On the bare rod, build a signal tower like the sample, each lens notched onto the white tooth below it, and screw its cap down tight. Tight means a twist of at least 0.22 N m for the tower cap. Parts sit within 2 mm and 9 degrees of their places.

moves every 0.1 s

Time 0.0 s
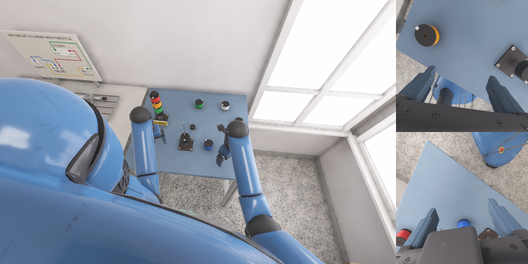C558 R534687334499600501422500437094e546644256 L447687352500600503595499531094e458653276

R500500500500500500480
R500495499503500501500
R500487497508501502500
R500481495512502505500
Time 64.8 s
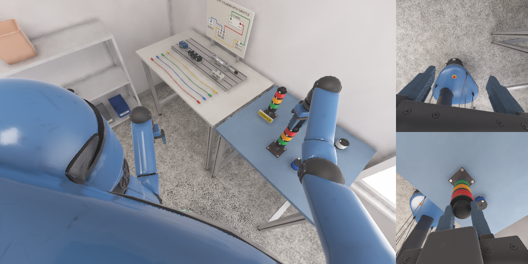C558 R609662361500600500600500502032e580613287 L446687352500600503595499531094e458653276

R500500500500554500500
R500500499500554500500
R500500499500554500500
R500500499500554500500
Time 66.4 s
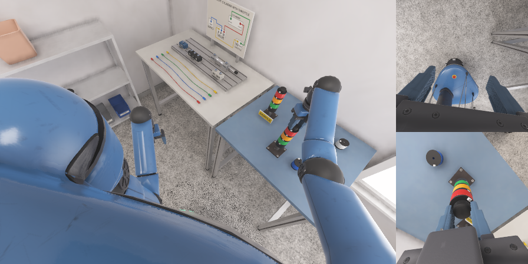C558 R609662361500600500400500498032e580612287 L446687352500600503595499531094e458653275

R500500499500519500500
R500500499500509500500
R500500499500503500500
R500499500
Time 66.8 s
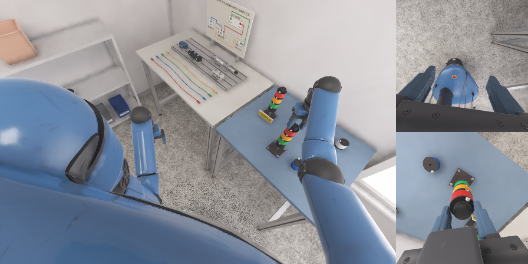C558 R609662361500600500401500516043e580613287 L446687352500600503595499531094e458653276

hold
hold
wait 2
R500499500500477500500
R500499500500454500500
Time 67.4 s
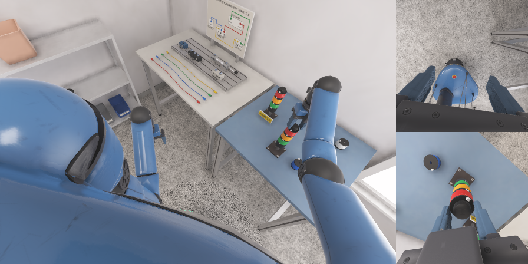C558 R609662361500600500400500502043e580612287 L446687352500600503595499531094e458653276

R500499500500446500500
R500499500500446500500
R500500500500446500500
R500500500500446500500
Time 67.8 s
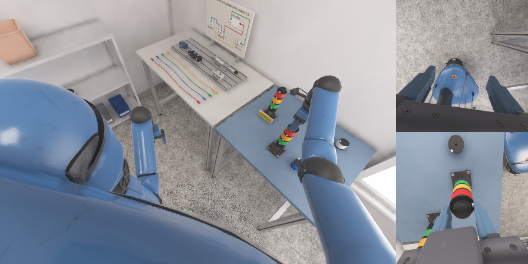C558 R609662361500600500431500427043e580612287 L446687352500600503595499531094e458653276

R500500500500446500500
R500499500500446500500
R500500499500446500500
R500500499500446500500
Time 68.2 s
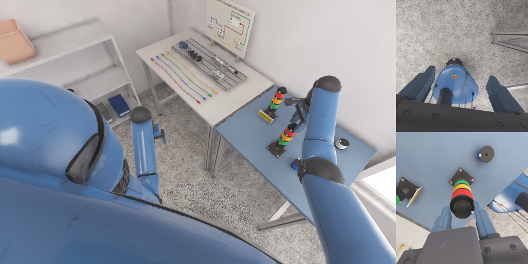C558 R609662361500600500497500400043e580613287 L446687352500600503595499531094e458653276

R500500500500446500500
R500500500500446500500
R500499500500446500500
R500499500500446500500
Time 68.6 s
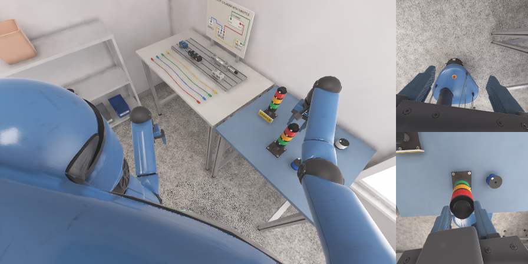C558 R609662361500600501579500439043e580613287 L446687352500600503595499531094e458653276

R500500500500446500500
R500500499500446500500
R500499499500446500500
R500500500500446500500
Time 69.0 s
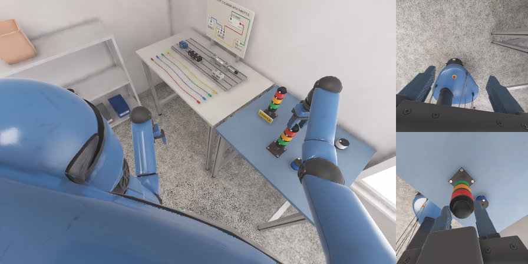C558 R609662361500600501598500517043e580613287 L446687352500600503595499531094e458653276

R500500500500446499500
R500499500500446499500
R499500500500446500500
R500500500500446500500
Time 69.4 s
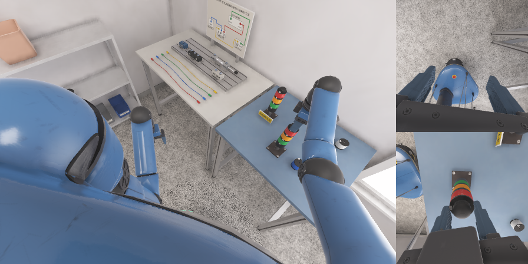C558 R609662361500600500553500585043e580612287 L446687352500600503595499531094e458653276

R500499499500446500500
R500499499500446500500
R500500500500447500500
R500500500500447500460
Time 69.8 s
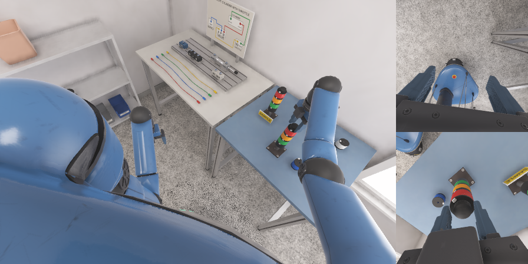C558 R609662361500600500473500596043e580612287 L446687352500600503595499531094e458653276

R500499500500452500460
R500499500500459500460
R500500500500470500460
R500500499500484500500
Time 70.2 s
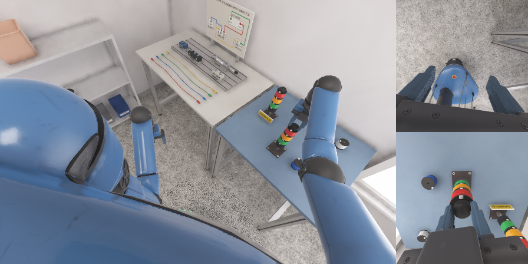C558 R609662361500600499422500563032e580612287 L447687352500600503595499531094e458653276

R500500499500513500500
R500500499500541500500
R500500499500552500500
R500500500500554500500
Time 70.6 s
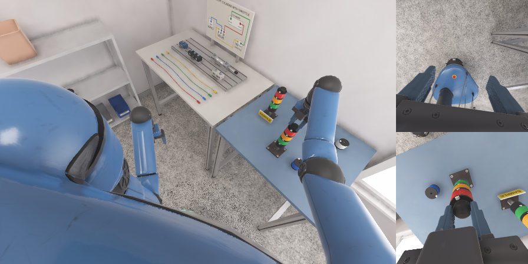C558 R609662361500600500450500586032e580612287 L446687352500600503595499531094e458653275

R500500500500554500500
R500500500500554500500
R500500500501554500500
R500500500501554500500
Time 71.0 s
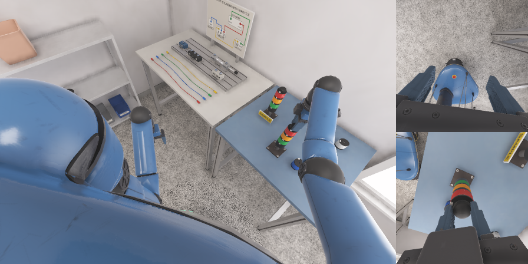C558 R609662361499600500530500595032e580612287 L446687352500600503595499531094e458653276

R500500500500554500500
R500500500500554500500
R500500500500554500500
R500500500500554500500
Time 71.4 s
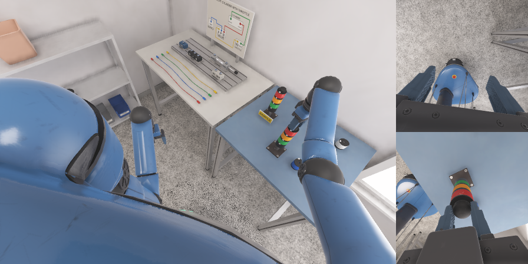C558 R609662361500600500595500532032e580613287 L447687352500600503595499531094e458653276

R500500500500554500500
R500500500500554500500
R500500500500554500500
R501500500500554500500
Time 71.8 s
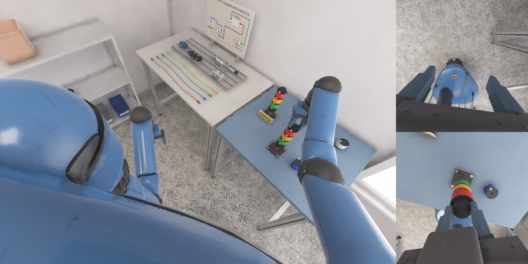C558 R609662361500600501588500452032e580613287 L447687352500600503595499531094e458653276

R501500500500554500500
R501500500500554500500
R501500500500554500500
R501500500500554500500
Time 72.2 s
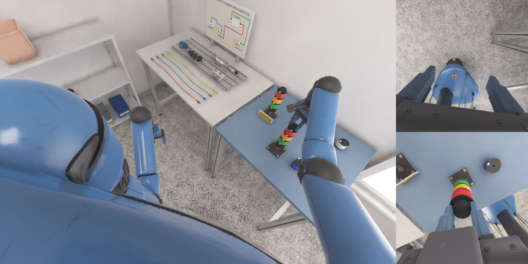C558 R609662361500600500523500403032e580613287 L447687352500600503595499531094e458653276

R501500500500554500500
R501500500500554500500
R501500499500555500500
R501500499499555500500
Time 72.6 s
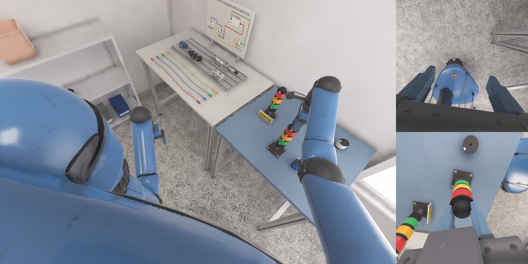C558 R609662361500600500452500412032e580612287 L447687352500600503595499531094e458653276

R500500499499554500500
R500500499500553500500
R500500499500548500500
R500500499500542500511
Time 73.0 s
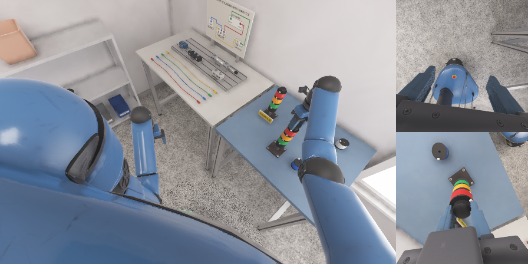C558 R609662361500600500401500483032e580612287 L446687352500600503595499531094e458653275

R500500499500530500500
R500500499500519500500
R500500499499510500500
hold
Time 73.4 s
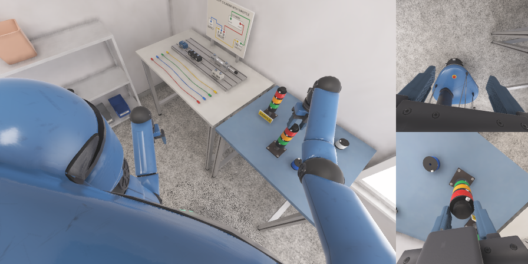C558 R609662361500600499401500516043e580612287 L446687352500600503595499531094e458653276

hold
hold
hold
hold
R500499500501477500500
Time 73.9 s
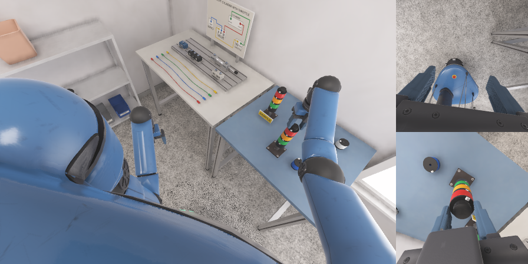C558 R609662361500600499401500511043e580612287 L446687352500600503595499531094e458653276

R501499500501453500500
R501500499500446500500
R500500500500446500500
R499500500500446500500
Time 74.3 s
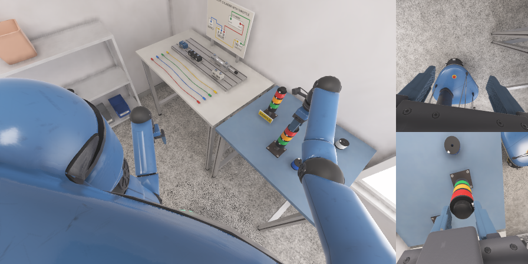C558 R609662361500600500424500435043e580612287 L446687352500600503595499531094e458653276

R500500500500446500500
R500500500500446500500
R500499500500446500500
R500499500500446500500
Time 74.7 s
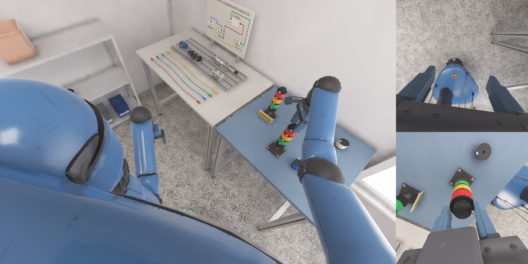C558 R609662361500600500497500400043e580613287 L446687352500600503595499531094e458653276

R500500500500447500500
R500500500500446500500
R500500499500446500500
R500499499500446500500
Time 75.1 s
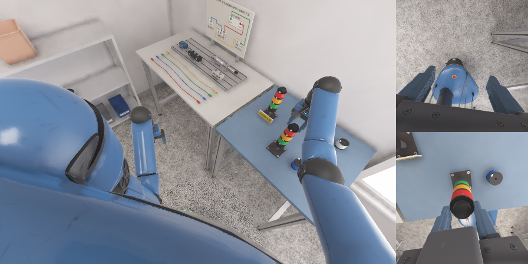C558 R609662361500600501572500431043e580613287 L446687352500600503595499531094e458653276

R500500500500446500500
R500500500500446500500
R500500500500446500500
R500499500500446500500
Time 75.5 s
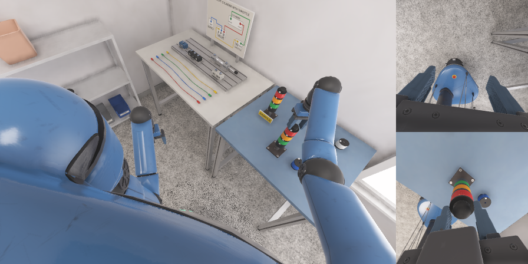C558 R609662361500600501600500497043e580613287 L446687352500600503595499531094e458653276

R500499500500446499500
R500499499500446499500
R499500499500446500500
R499500500500446500500
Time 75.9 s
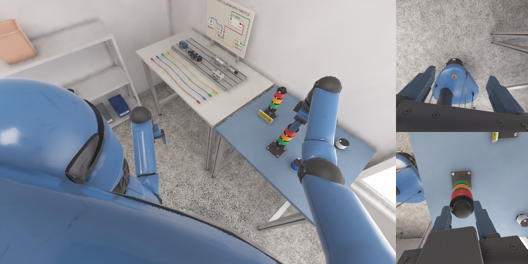C558 R609662361500600500562500579043e580613287 L446687352500600503595499531094e458653276

R500500500500446500500
R500500500500447500500
R500500500500446500500
R500499500500446500500
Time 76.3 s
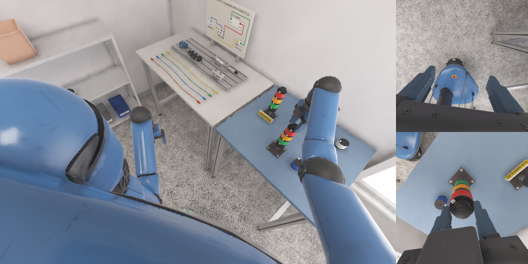C558 R609662361499600500483500599043e580612287 L446687352500600503595499531094e458653276

R500499500500447500460
R500499499500452500460
R500500499500459500460
R500500500500470500461
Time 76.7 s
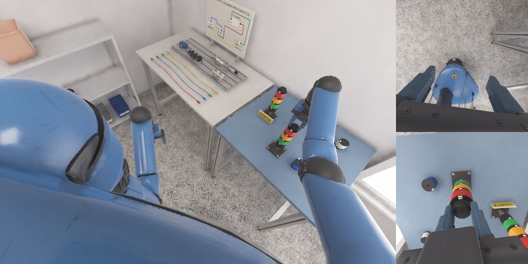C558 R609662361500600500425500566032e580612287 L447687352500600503595499531094e458653276

R500500499500484500500
R500500499500513500500
R500500500500541500500
R500500500500553500500
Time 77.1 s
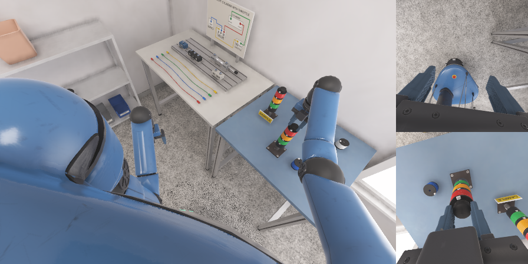C558 R609662361500600500450500586032e580612287 L447687352500600503595499531094e458653276

R500500500500554500500
R500500500500554500500
R500500500500554500500
R500500500500554500500
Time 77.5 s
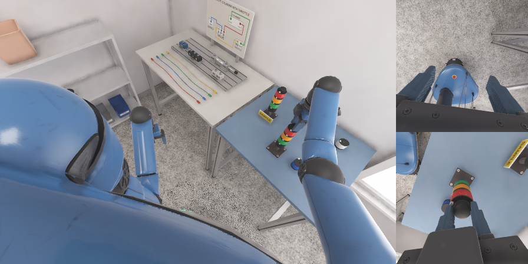C558 R609662361500600500520500598032e580612287 L446687352500600503595499531094e458653276

R500500500500554500500
R500500500500554500500
R500500500500554500500
R500500500500554500500
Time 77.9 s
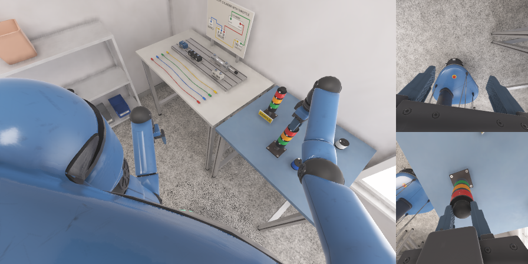C558 R609662361500600501591500542032e580613287 L446687352500600503595499531094e458653276

R500500500500554500500
R500500500500554500500
R500500500500554500500
R500500500500554500500
